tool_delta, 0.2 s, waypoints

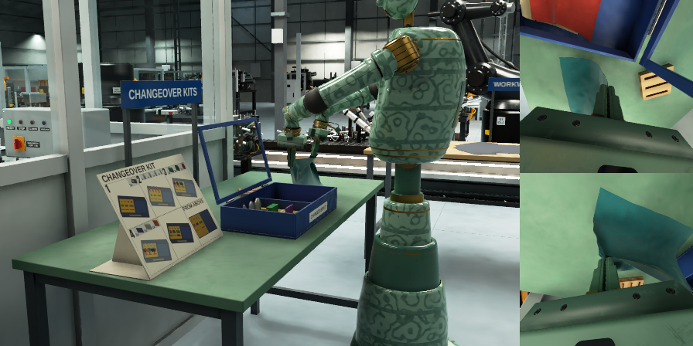R 245 343 2428, -23 97 -8, 28 -1 -96, 2. L 126 345 2166, -3 99 12, -91 -8 40, 2. Base. Camera 504, 0 17 98, 100 1 0

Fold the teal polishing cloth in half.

R495493513501497500498 L501511511498500500498 B500501500
